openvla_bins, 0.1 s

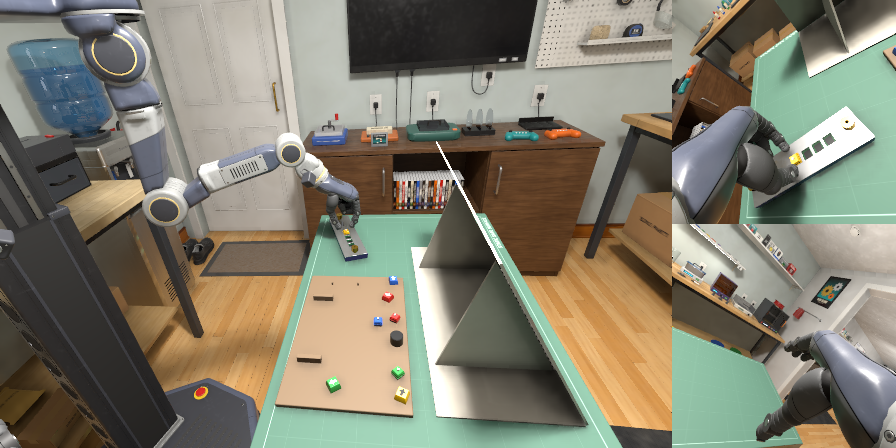R -210 154 208, 61 79 8, 62 -41 -67, 96, tips 15 -12 123, 21 106 124, 4 106 125, -13 107 122, -28 104 102. L 24 0 861, 7 87 50, -98 15 -12, 9, tips 15 -30 124, 15 -64 126, 7 -43 69, -10 -40 64, -21 -39 57. Base. Camera 471, -7 -87 -49

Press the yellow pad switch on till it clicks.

128 128 128 128 128 128 255 128 128 128 128 128 128 128 128 128 128 128 128 128 128 128 128 128 128 128 128 128 7 128 126 128 128 130 128 128 128 129 128 128 129 128 128 128 128 128 128
